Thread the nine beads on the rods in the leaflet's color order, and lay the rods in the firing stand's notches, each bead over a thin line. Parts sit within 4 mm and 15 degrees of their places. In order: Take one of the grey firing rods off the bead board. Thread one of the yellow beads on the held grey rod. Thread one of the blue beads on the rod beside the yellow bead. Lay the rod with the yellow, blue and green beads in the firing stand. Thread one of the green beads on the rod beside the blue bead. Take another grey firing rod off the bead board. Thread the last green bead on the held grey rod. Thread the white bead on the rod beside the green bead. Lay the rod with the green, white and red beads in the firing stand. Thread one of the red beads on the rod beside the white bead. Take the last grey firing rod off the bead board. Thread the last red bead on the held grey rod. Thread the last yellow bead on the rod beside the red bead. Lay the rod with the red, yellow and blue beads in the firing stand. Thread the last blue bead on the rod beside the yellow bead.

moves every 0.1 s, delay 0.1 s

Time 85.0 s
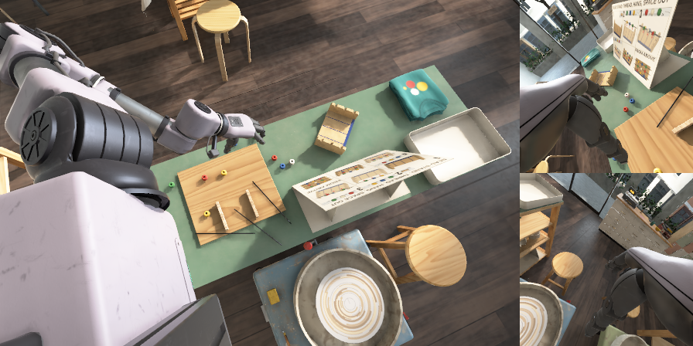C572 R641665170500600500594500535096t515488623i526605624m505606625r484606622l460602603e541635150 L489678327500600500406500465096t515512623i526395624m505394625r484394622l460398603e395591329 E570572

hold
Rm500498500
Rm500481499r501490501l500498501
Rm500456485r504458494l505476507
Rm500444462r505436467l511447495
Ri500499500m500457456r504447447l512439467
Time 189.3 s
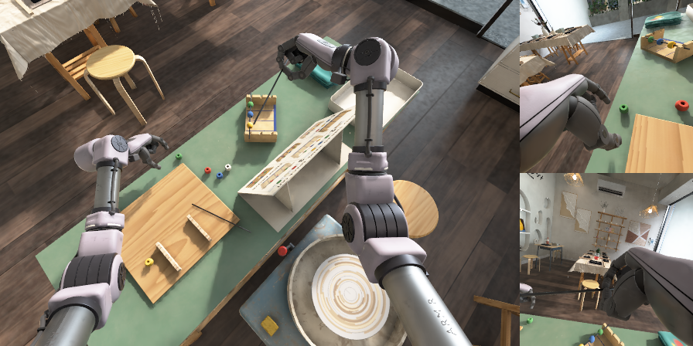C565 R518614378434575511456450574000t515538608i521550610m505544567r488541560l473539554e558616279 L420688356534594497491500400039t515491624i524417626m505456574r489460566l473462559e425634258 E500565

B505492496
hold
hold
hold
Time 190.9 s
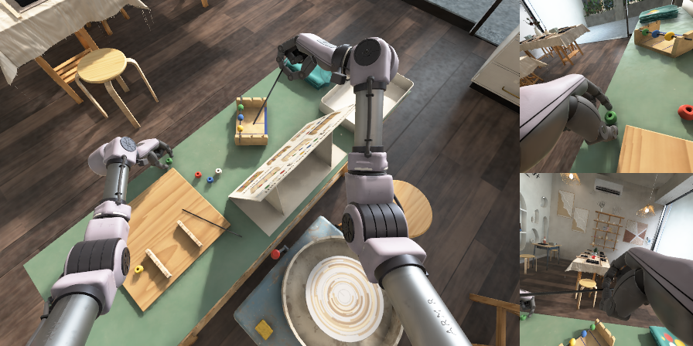C564 R514613377434575510455450574000t515538608i521550610m505544567r488541560l473539554e554614279 L418697357534594497491500400014t515475624i522435626m505456574r489460566l473462559e425628262 E500565

Lt500490500i499506500
Lt501499499i500505498
Lt501497498i499510496m500500498r500500498l500500498
Lt502492496i499514494m500500497r500500497
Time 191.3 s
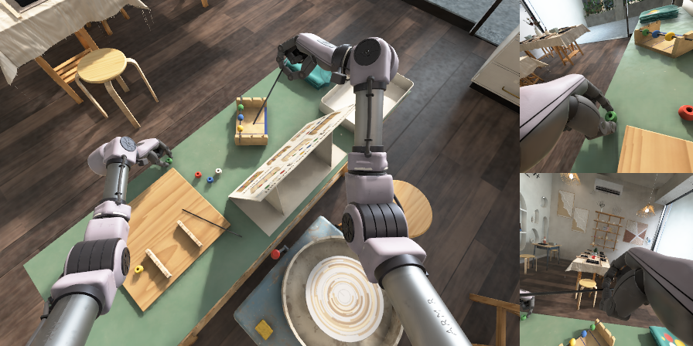C564 R514613377434575510455450574000t515538608i521550610m505544567r488541560l473539554e554614279 L418697357534594497491500400007t514469625i522438627m505456574r489460566l473462559e425628262 E500565

Lt501489497i499510497m500500497l500500497
Lt501487497m500500497r500500497
Lt502488497i499509497m500500497r500500497l500500498
Li499511496m500500497l500500498
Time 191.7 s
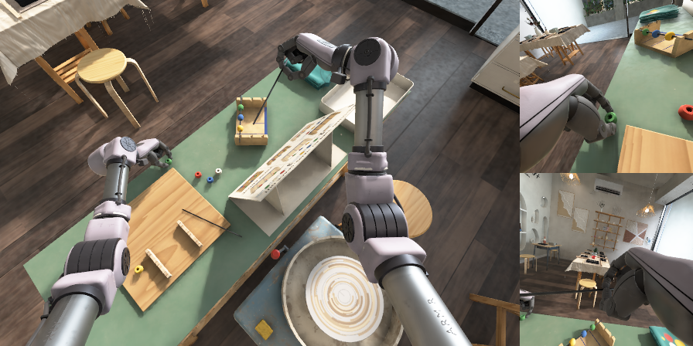C564 R514613377434575510455450574000t515538608i521550610m505544567r488541560l473539554e554614279 L418697357534594497491500400007t514471624i522441625m505456571r489460563l473462557e425628262 E500565

Lm500500497r500500497l500500498
L499500500
L498500500m500500497r500499497l500499498
hold
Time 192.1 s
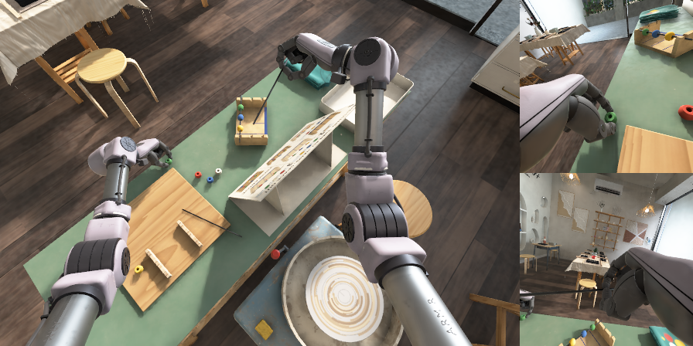C564 R514613377434575510455450574000t515538608i521550610m505544567r488541560l473539554e554614279 L418697357534594497491500400007t514470624i522441625m505456567r489460559l473462554e424628262 E500565

Lm500500497r500499498l500499498
hold
hold
R500500500499500500500 L501485501501500500500t503490497m500499499r500499499l500499499
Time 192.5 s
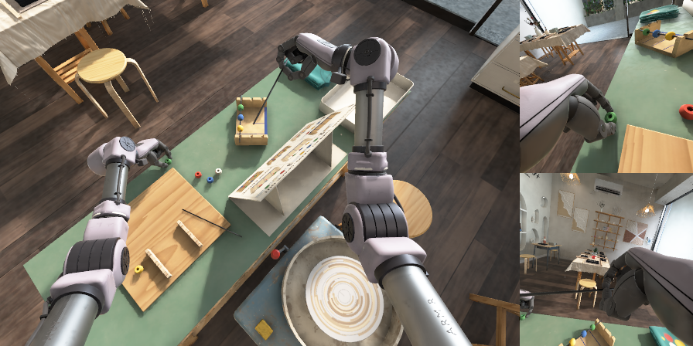C564 R514613377434575510455450574000t515538608i521550610m505544567r488541560l473539554e554614279 L417697357534594497491500400007t514470624i522441625m505456564r488459557l473461552e424628262 E500565

R500500500498500501500 L503471503502500499500
L508463507508501497500
L514463510513502495500
L519468510517502494500
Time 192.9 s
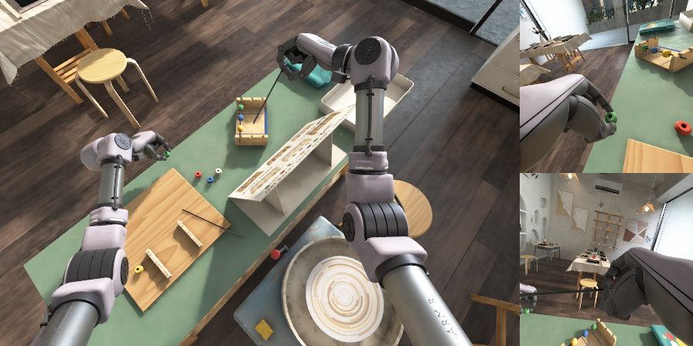C564 R514612377434574509455451575000t515538608i521550610m505544567r488541560l473539554e554614279 L420685359536593504490508401008t514471624i522441625m505455563r488458556l472460551e423631258 E500565

L522473510518502494500
L525477507518504493500
L528477504519505493500
L530477500518505494500
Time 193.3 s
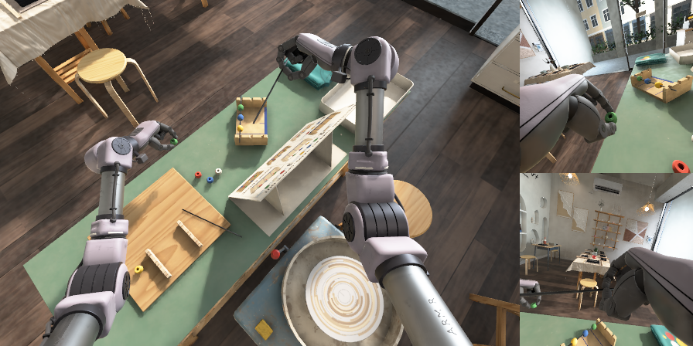C564 R514612377434574509455451575000t515538608i521550610m505544567r488541560l473539554e554614279 L431672364545585528487537408008t514471624i522441625m505455563r488458556l472460551e424637250 E500565

L533477497517506494500
L537476494518507494500
L538475491518507494500
L539474487518507494500
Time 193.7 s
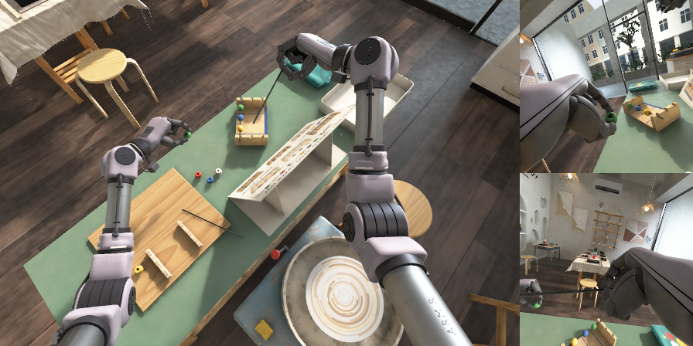C564 R514613377434574509455451575000t515538608i521550610m505544567r488541560l473539554e554614279 L446662362554572544483560422008t514471624i522441625m505455563r488458556l472460551e427642243 E500565

L538474485517506494500
L538472483518506494500
L538471480518506494500
L537469478518505494500
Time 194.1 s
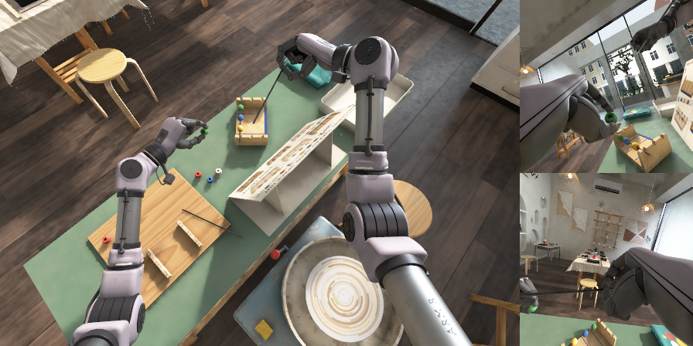C564 R514613377434574509455451575000t515538608i521550610m505544567r488541560l473539554e554614279 L462649356563555555482579441008t514471624i522441625m505455563r488458556l472460551e431646236 E500565

L536467476519504494500
L533466474519503494500
L530465473518502493500
L527464471518501493500
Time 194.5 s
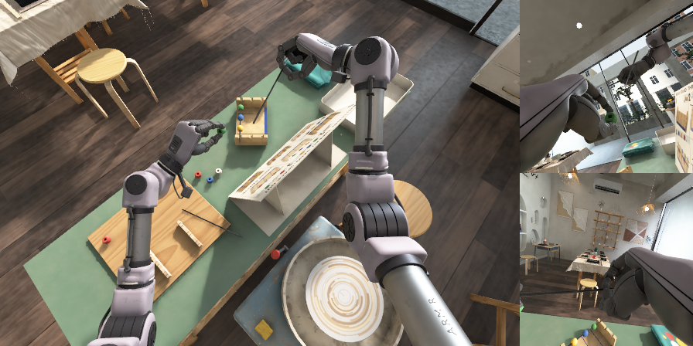C564 R514613377434574509455451575000t515538608i521550610m505544567r488541560l473539554e554614279 L477634346568534565487593465008t514471624i522441625m505455563r488458556l472460551e438650227 E500565

L525462470519500493500
L521462469518499493500
L518462470517499494500
L513468474514498495500
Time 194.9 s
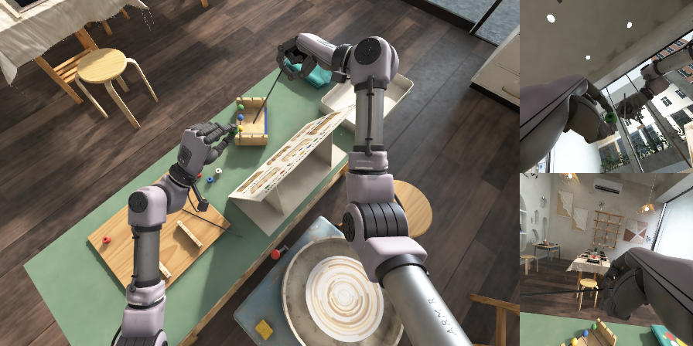C564 R514613377434574509455451575000t515538608i521550610m505544567r488541560l473539554e554614279 L485620335569513571495599487008t514471624i522441625m505455563r488458556l472460551e442652221 E500565

L508477481511498496500
L504488490506499497500
hold
hold
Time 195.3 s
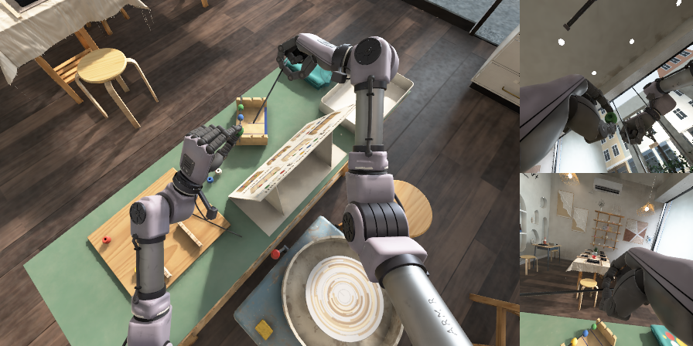C564 R514613377434574509455451575000t515538608i521550610m505544567r488541560l473539554e554614279 L488611328567500574500600500008t514471624i522441625m505455563r488458556l472460551e447653216 E500565

L500500501
hold
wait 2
R499500499
hold
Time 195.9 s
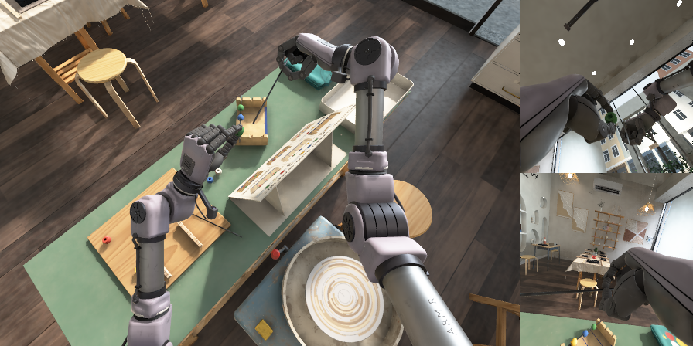C564 R514613377434574509455451575000t515538608i521550610m505544567r488541560l473539554e554614279 L488611329567500574500600500008t514471624i522441625m505455563r488458556l472460551e446653216 E500565

hold
hold
L510500499
L519501500
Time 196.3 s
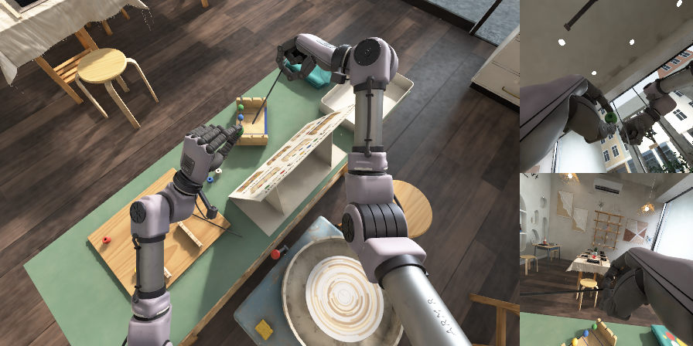C564 R514613377434574509455451575000t515538608i521550610m505544567r488541560l473539554e554614279 L488611329567500574500600500008t514471624i522441625m505455563r488458556l472460551e446653217 E500565

L519501505500499500500
L512500510
L506499512
L505500512
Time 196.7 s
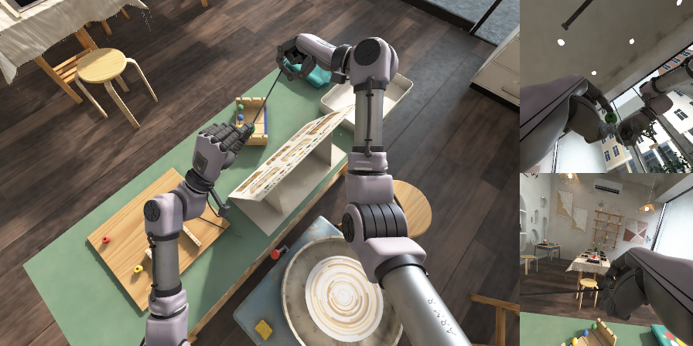C564 R514613377434574509455451575000t515538608i521550610m505544567r488541560l473539554e554614279 L495611331567500574500600500008t514471624i522441625m505455563r488458556l472460551e456652218 E500565

L505500512
L505500511
L503500507
hold
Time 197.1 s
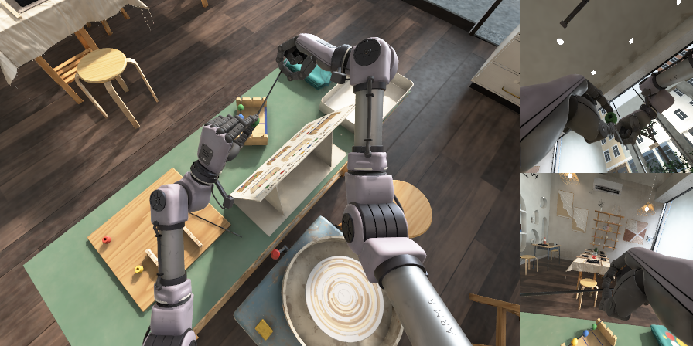C564 R514613377434574509455451575000t515538608i521550610m505544567r488541560l473539554e554614279 L497611336567500574500600500008t514471624i522441625m505455563r488458556l472460551e458651223 E500565

hold
hold
L505500512
L510500524
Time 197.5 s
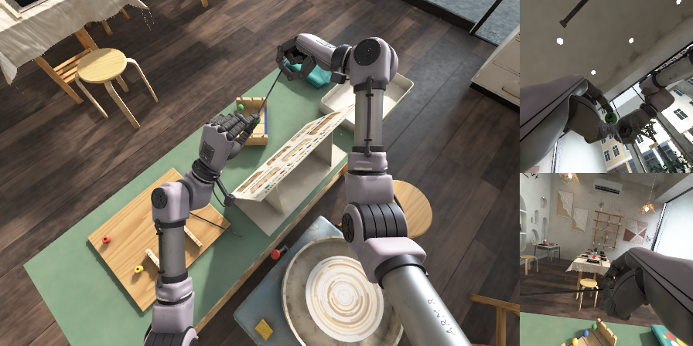C564 R514613377434574509455451575000t515538608i521550610m505544567r488541560l473539554e554614279 L497611336567500574500600500008t514471624i522441625m505455563r488458556l472460551e458650225 E500565

L513499532
L514499534
L515500535
L515500535
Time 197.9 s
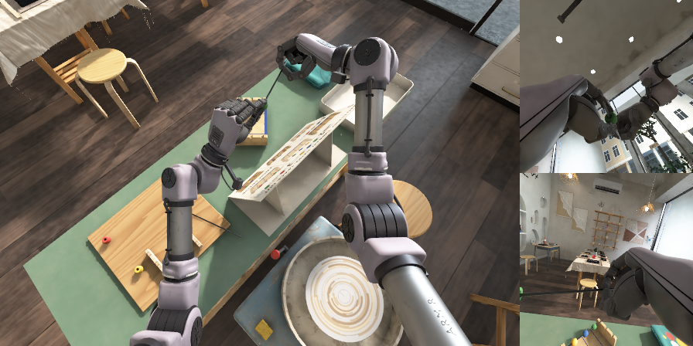C564 R514613377434574509455451575000t515538608i521550610m505544567r488541560l473539554e554614279 L502611348567500574500600500008t514471624i522441625m505455563r488458556l472460551e460647235 E500565

L514500534
L514500534
L512500530
L510500524
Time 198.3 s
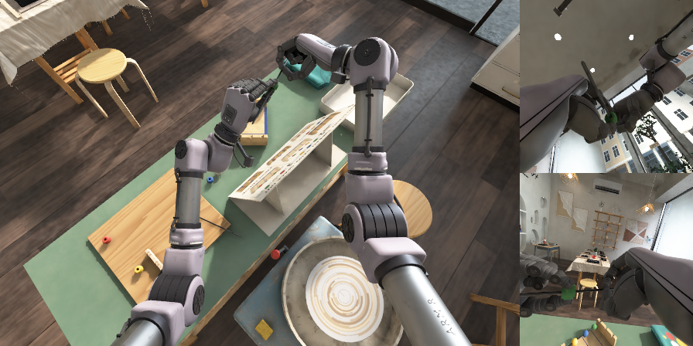C564 R514613377434574509455451575000t515538608i521550610m505544567r488541560l473539554e554614279 L509611365567500574500600500008t514471624i522441625m505455563r488458556l472460551e461638253 E500565

L506500514499499501500
hold
hold
hold
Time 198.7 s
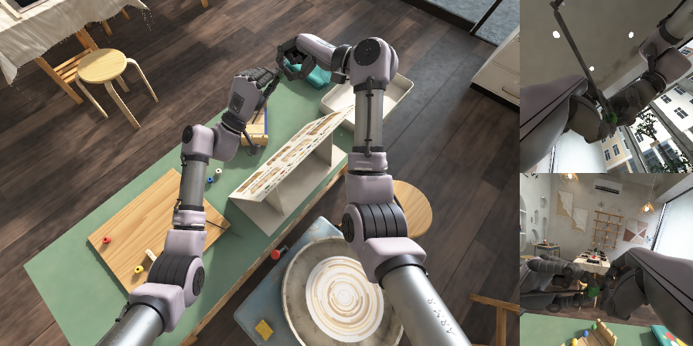C564 R514613377434574509455451575000t515538608i521550610m505544567r488541560l473539554e554614279 L511611369566501575500600499008t514471624i522441625m505455563r488458556l472460551e461635256 E500565

L499500500t502492498i499508497r500499500
L499501501t501497499i500503499r500499500
Lt500501500i500499500r500501500
Lr500501500
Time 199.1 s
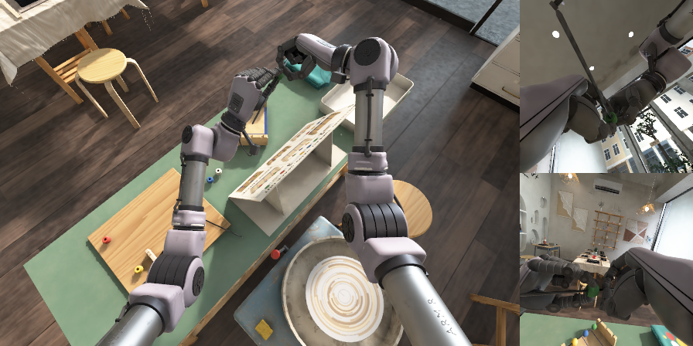C564 R514613377434574509455451575000t515538608i521550610m505544567r488541560l473539554e554614279 L511611370566501575500600499009t515472624i522440625m505455563r488457556l472460551e461635257 E500565

L500500500t500501500i500499500
Li500499500
L499501500t500503500i500497500
L498501500t500507500i501492500m500501503r500501503l500501502
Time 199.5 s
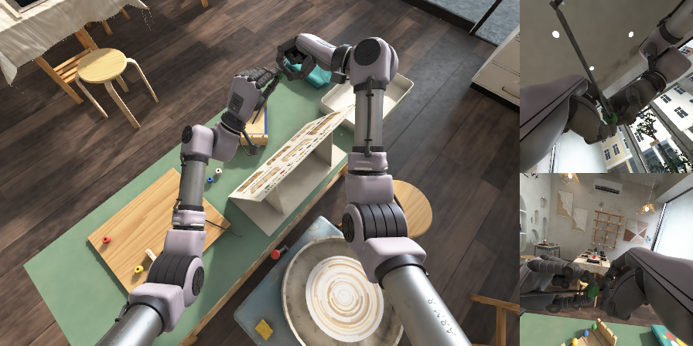C564 R514613377434574509455451575000t515538608i521550610m505544567r488541560l473539554e554614279 L510611370566501575500600499012t514473624i522438626m505455563r488458556l472460551e460635257 E500565

L496501501t500510500i501489500m500501507r500501505l500501504
L493501503t500511500i501487500m500502507r500500507l500501504
L483501506t501511500i501488500m500500506r500501506l500501505
L472503508498501501500t501511500i501489500m500500505r500501505l500501504
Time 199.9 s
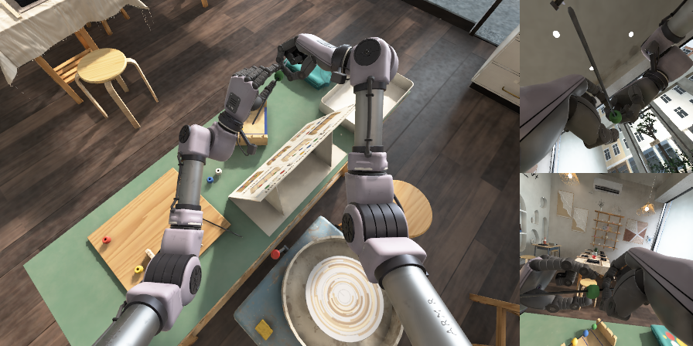C564 R514613377434574509455451575000t515538609i521550610m505544567r488541560l473539554e554614279 L507612371566501575500600499030t514485624i523424626m505457570r489459563l473461556e458635258 E500565

L463510512492502503500t501507500
R500500500 L460516514486502505500t500503500l500500502
L459518516482500505500m500500501r500500501l500500501
L460516516481497504500t500499500i500499500
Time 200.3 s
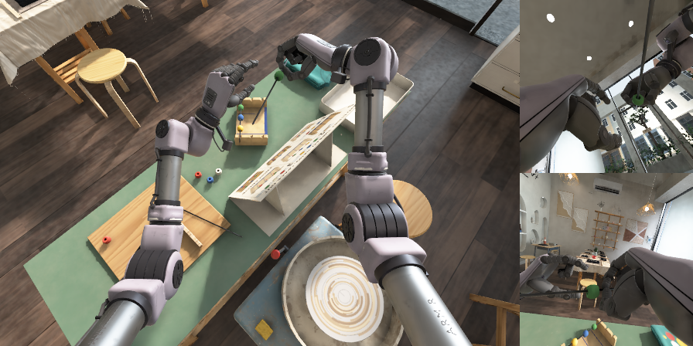C564 R514613377434574509455451575000t515538609i521550610m505544567r488541560l473539554e554614279 L491618376568517571494598482040t515492624i524417626m505457574r489460566l473462559e448635259 E500565

L459514513482495502500
L458513511482494501500
L459513507482493501500
L463512503482493500500
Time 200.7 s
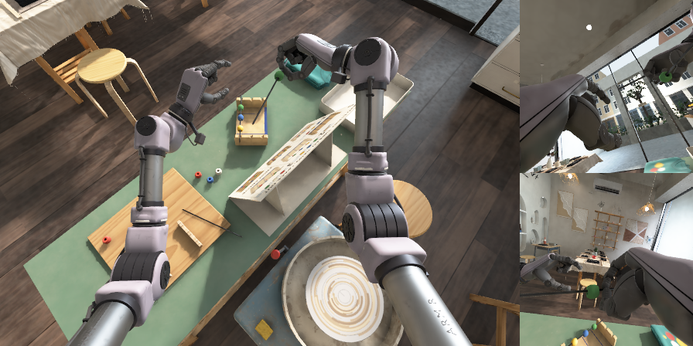C564 R514613377434574509455451575000t515538609i521550610m505544567r488541560l473539554e554614279 L475624380563535569494591460039t515491624i524417626m505457574r489460566l473462559e443635258 E500565

L467515498482492500500
L474517494482493499500
L482522490482494499500
L489525487482494500500
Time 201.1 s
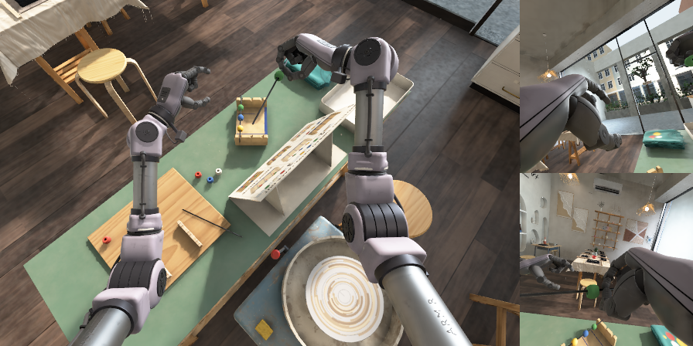C564 R514613377434574509455451575000t515538609i521550610m505544567r488541560l473539554e554614279 L462631379558552563500578437039t515491624i524417626m505457574r489460566l473462559e441638255 E500565

L494529485481494500500
L498531483481495500500
L500532482482495500500
L502532480482495500500
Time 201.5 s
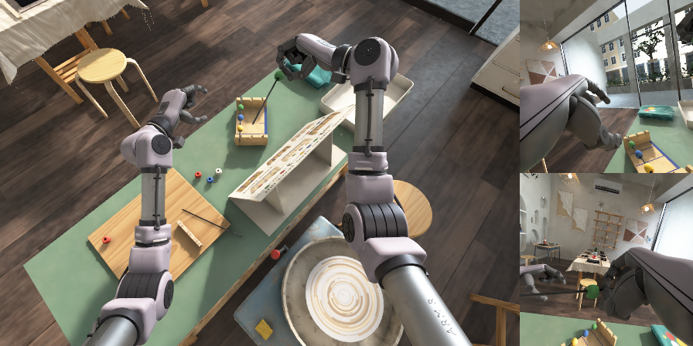C564 R514613377434574509455451575000t515538609i521550610m505544567r488541560l473539554e554614279 L459645371553568550507556417039t515491624i524417626m505457574r489460566l473462559e446642248 E500565

L503533478481495500500
L504533477482495501500
L505534476482495501500
L506534475482495501500
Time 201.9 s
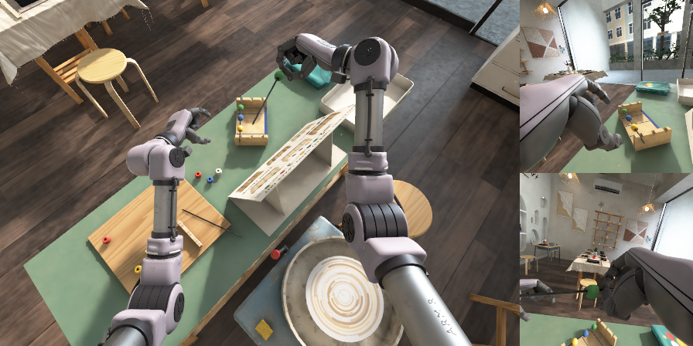C564 R514613377434574509455451575000t515538609i521550610m505544567r488541560l473539554e554614279 L461660360550579534513532406039t515491624i524417626m505457574r489460566l473462559e451645242 E500565

L505533474482494501500
L504534473482493501500
L503538474483493502500
L502541477486494502500
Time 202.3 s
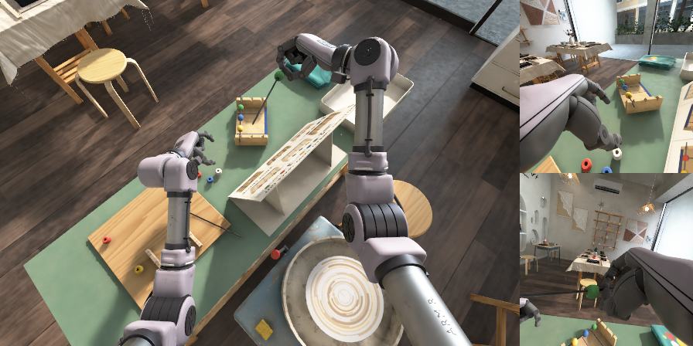C564 R514613377434574509455451575000t515538609i521550610m505544567r488541560l473539554e554614279 L462673350547586520522510403039t515491624i524417626m505457574r489460566l473462559e456646238 E500565

L501537485491497501500
L500528494
L499515499
L500506500
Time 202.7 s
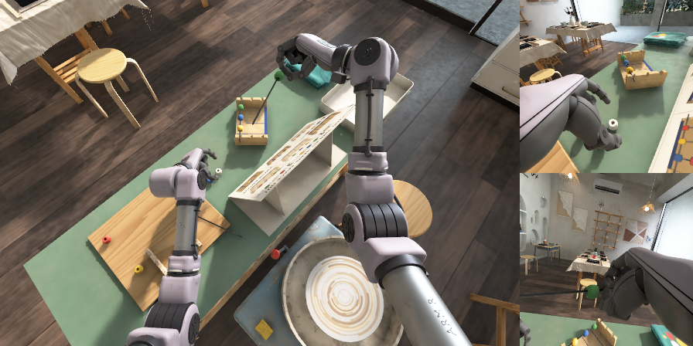C564 R514613377434574509455451575000t515538609i521550610m505544567r488541560l473539554e554614279 L463687344546588512525500403039t515491624i524417626m505457574r489460566l473462559e458647235 E500565

L500501500500499500500
hold
hold
hold
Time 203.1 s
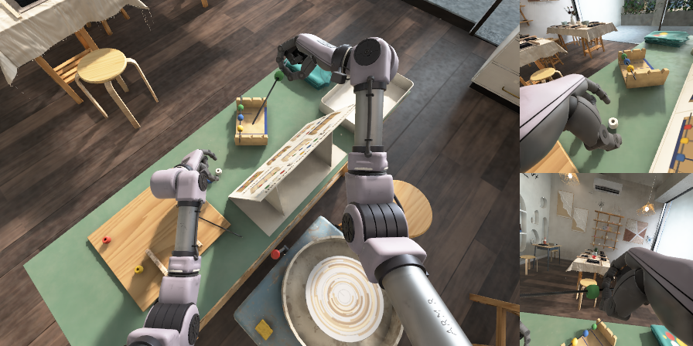C564 R514613377434574509455451575000t515538609i521550610m505544567r488541560l473539554e554614279 L462687344546588512526500403039t515491624i524417626m505457574r489460566l473462559e458648234 E500565

L501510504500501501500t500497500i500502500
L502521507t500494500i500506500
L502524506t500491500i499509500
L501520502t500490500i499511500
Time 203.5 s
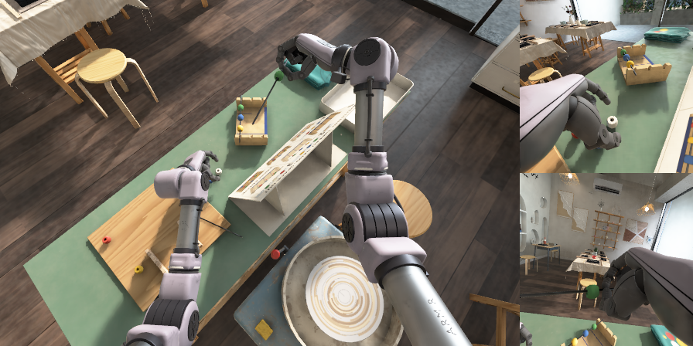C564 R514613377434574509455451575000t515538609i521550610m505544567r488541560l473539554e554614279 L463694346545589512525500403032t515486624i523422626m505457574r489460566l473462559e458647237 E500565

L500512500t500491500i499511500
Lt500492500i499511500
Lt500492500i499511500
L500500500t500491500i499511500
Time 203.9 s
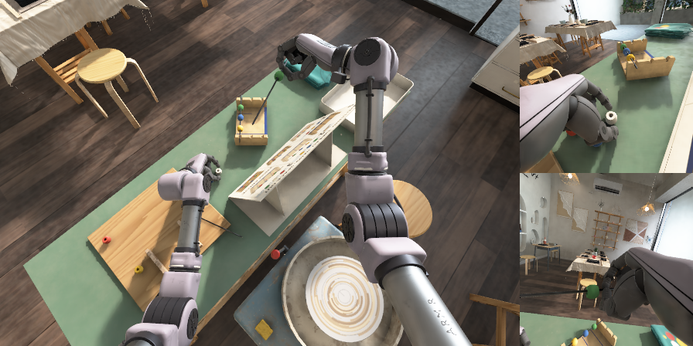C564 R514613377434574509455451575000t515538609i521550610m505544567r488541560l473539554e554614279 L463697346545589512525500403016t515477624i522434626m505457574r489460566l473462559e457647237 E500565

Lt500491501i500506500
Lt500493500
Lt500499499i499505498r500500499
Lt500495497i499510496m500500497r500500497l500500498
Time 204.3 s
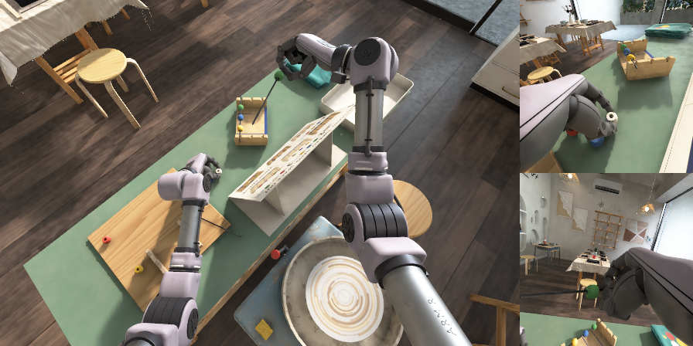C564 R514613377434574509455451575000t515538609i521550610m505544567r488541560l473539554e554614279 L463697346545589512525500403008t515471625i522439626m505457574r489460566l473462559e457647237 E500565

Lt501493497i499513495
Lt501490497i499510496m500500497r500500497l500500497
Lt502488497i499511497m500500497r500500497
Lm500500497l500500498
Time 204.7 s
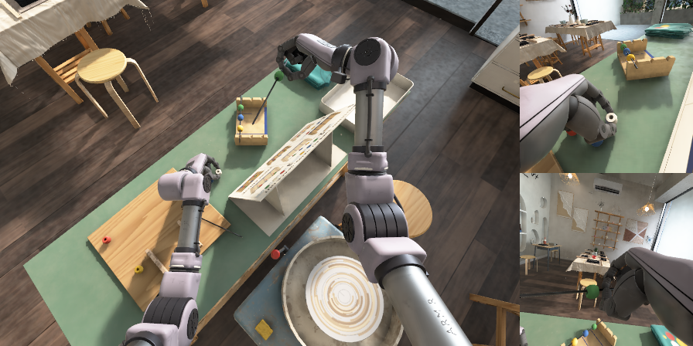C564 R514613377434574509455451575000t515538609i521550610m505544567r488541560l473539554e554614279 L463697346545589512525500403008t514472624i521442625m505457570r489460562l473462556e457647237 E500565

Lm500500497r500500497l500500498
Li499511496m500500497r500499497l500500498
hold
Lm500500497r500499497l500499498
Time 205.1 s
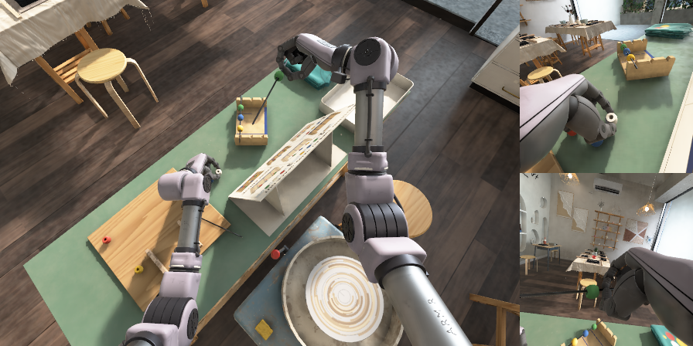C564 R514613377434574509455451575000t515538609i521550610m505544567r488541560l473539554e554614279 L463697346545589512525500403008t514472624i521442626m505457567r488459559l473462554e457647237 E500565

hold
hold
Lt503488497m500499498r500499499l500499498
hold
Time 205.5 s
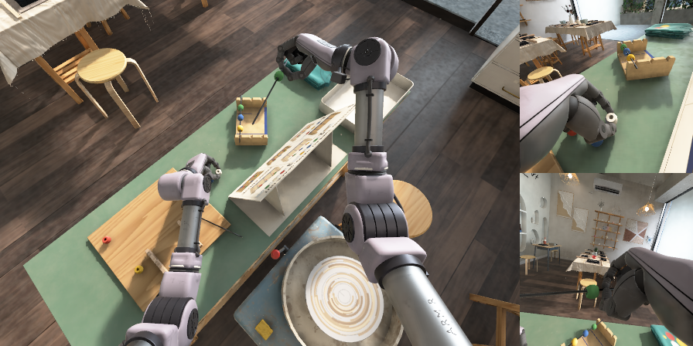C564 R514613377434574509455451575000t515538609i521550610m505544567r488541560l473539554e554614279 L463697346545589512525500403008t514472624i521442626m505456564r488459556l473461552e457647237 E500565

hold
hold
hold
hold
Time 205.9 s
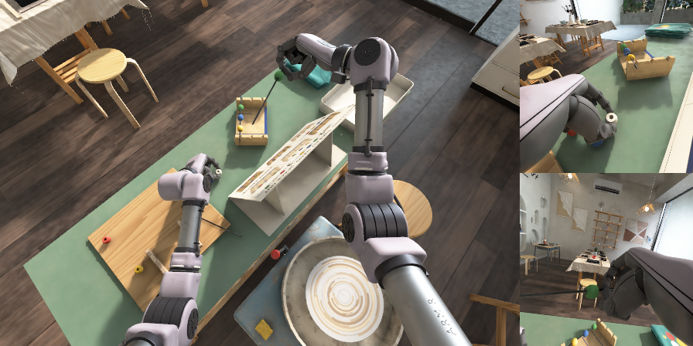C564 R514613377434574509455451575000t515538609i521550610m505544567r488541560l473539554e554614279 L463697346545589512525500403008t515472624i521442626m505456563r488458556l472460551e457647237 E500565

hold
hold
hold
hold
hold
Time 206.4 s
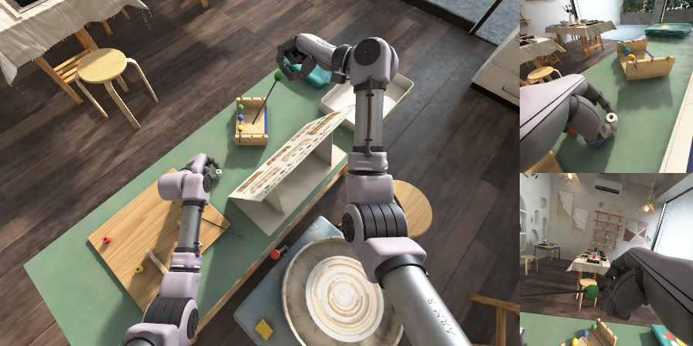C564 R514613377434574509455451575000t515538609i521550610m505544567r488541560l473539554e554614279 L463697346545589512525500403008t515472624i521442626m505456563r488458556l472460551e457647237 E500565

hold
hold
hold
L502486500501501499500
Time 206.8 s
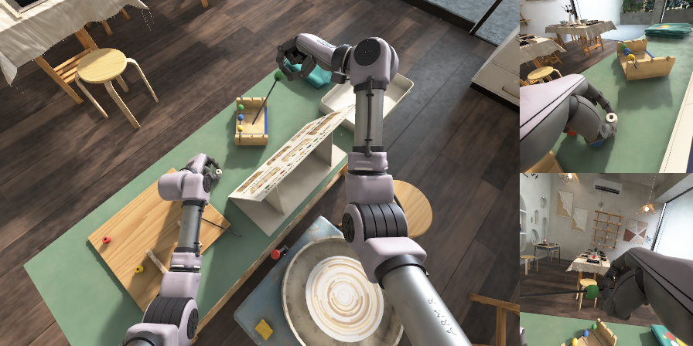C564 R514613377434574509455451575000t515538609i521550610m505544567r488541560l473539554e554614279 L463697346545589512525500403008t515472624i521442626m505456563r488458556l472460551e457647237 E500565

L505472500502503499500
L511470500505508497500
L517476498508513495500
L519481497511515494500
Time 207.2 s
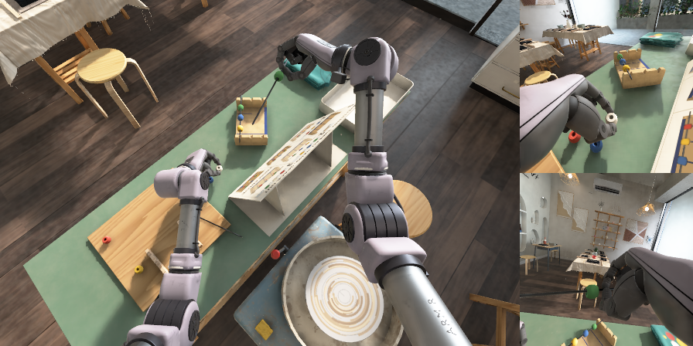C564 R514613377434574509455451575000t515538609i521550610m505544567r488541560l473539554e554614279 L467687346548587513518505402008t515472624i521442626m505456563r488458556l472460551e458647235 E500565

L519483497512515493500
L519484496513514493500
L519483496514513493500
L517482496515512494500
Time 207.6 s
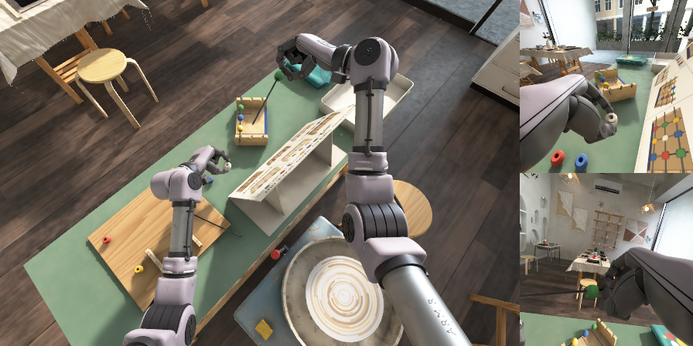C564 R514613377434574509455451575000t515538609i521550610m505544567r488541560l473539554e554614279 L475680345559579517498522402008t515472624i521442626m505456563r488458556l472460551e455648233 E500565

L516481496515511494500
L516479496516510493500
L516477495517509493500
L514476494517508494500
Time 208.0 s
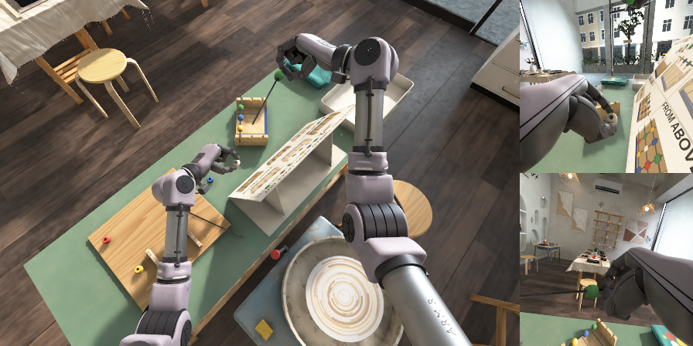C564 R514613377434574509455451575000t515538609i521550610m505544567r488541560l473539554e554614279 L483671344568570524486544411008t515472624i521442626m505456563r488458556l472460551e453649230 E500565

L512475494517507494500
L511474494518506493500
L510471493519505493500
L508470492518504493500
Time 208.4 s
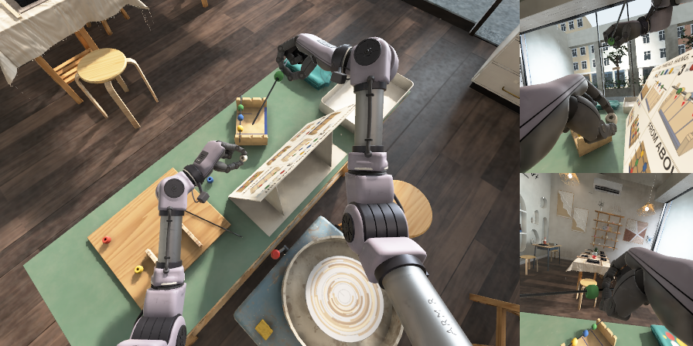C564 R514613377434574509455451575000t515538609i521550610m505544567r488541560l473539554e554614279 L488659341576556534483566427008t515472624i521442626m505456563r488458556l472460551e450650228 E500565

L507469492518503492500
L506467491518501492500
L504467491518500492500
L502465490518499492500
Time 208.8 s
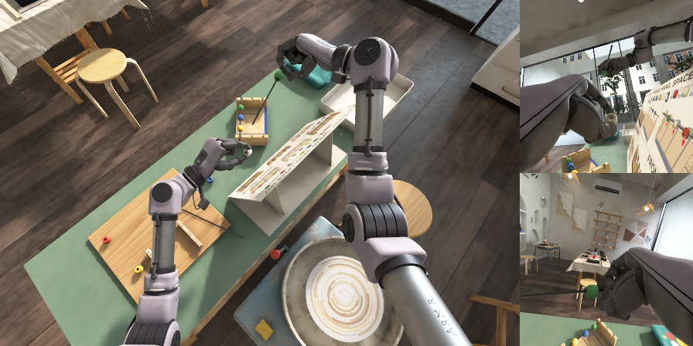C564 R514613377434574509455451575000t515538609i521550610m505544567r488541560l473539554e554614279 L491645338581538544489584448008t515472624i521442626m505456563r488458556l472460551e448651225 E500565

L500465489518498492500
L498464488518497491500t504488497m500499499r500499500l500499500
L496463487517496490500
L494462487516494490500
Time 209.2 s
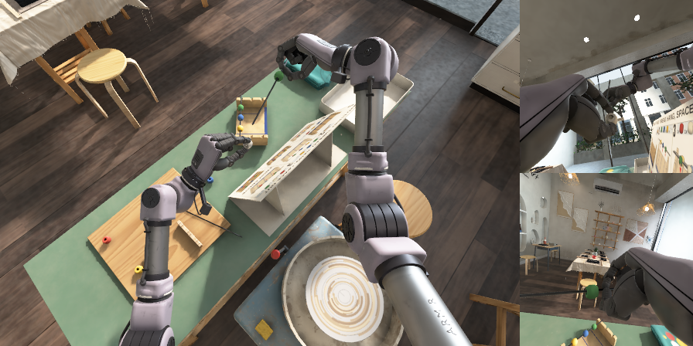C564 R514613377434574509455451575000t515538609i521550610m505544567r488541560l473539554e554614279 L491631335582519553499595468008t515472624i521442626m505455563r488458556l472460551e445652223 E500565

L492463487515493490500
L492470489512494492500
L494478492509496494500
L497487496505498496500
